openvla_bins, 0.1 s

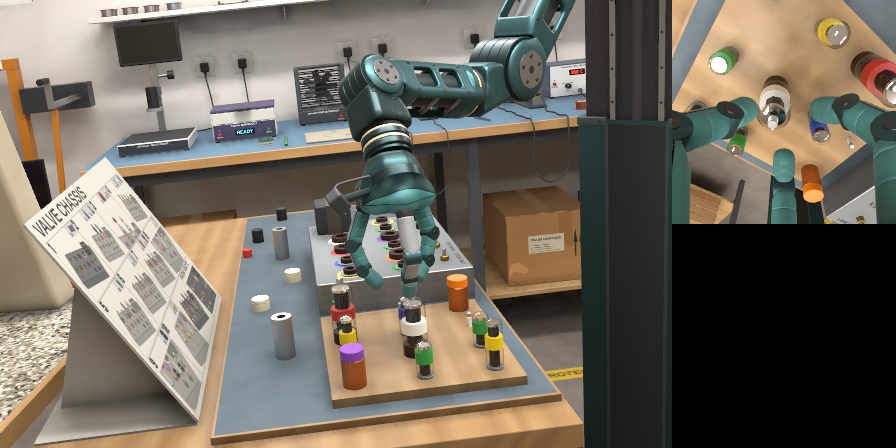R 81 67 967, 10 96 26, -20 -24 95, 45, tips 0 -31 152, 27 15 152, -27 15 152. Base. Camera 452, -10 -96 -26

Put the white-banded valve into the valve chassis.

131 136 130 128 128 128 78 128 128 128 128 128 128 128 128 128 128 128 128
